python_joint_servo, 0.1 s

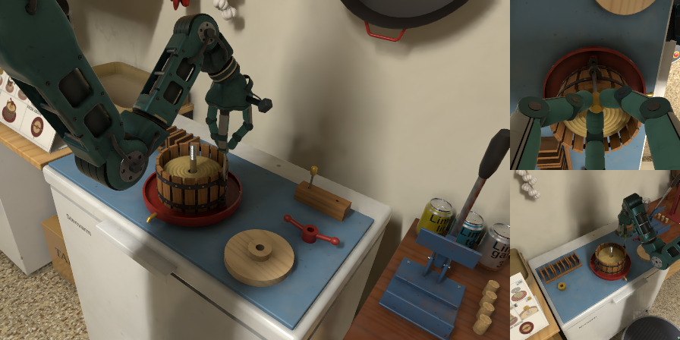R joints 8 16 119 -23 -102 -156, 459 -93 206, -3 1 -100, -72 69 2, 9, tips 0 -11 151, 12 7 152, -11 6 151. Torso joints 811. Base. Camera -188 -418 611, 78 30 -54, 41 -91 8
arm.servo_j([0.136, 0.280, 2.078, -0.394, -1.774, -2.717])
arm.gripper.move(0.009)
arm.move_thumb(0.000, -0.011, 0.151)
arm.move_index(0.012, 0.007, 0.152)
arm.move_middle(-0.011, 0.006, 0.151)
torso.move(0.811)
base.move(0.000, 0.000, 0.000)

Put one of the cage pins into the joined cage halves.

arm.servo_j([0.137, 0.249, 2.057, -0.387, -1.718, -2.692])
arm.gripper.move(0.033)
arm.move_thumb(0.000, 0.017, 0.132)
arm.move_index(-0.025, -0.014, 0.117)
arm.move_middle(0.024, -0.014, 0.119)
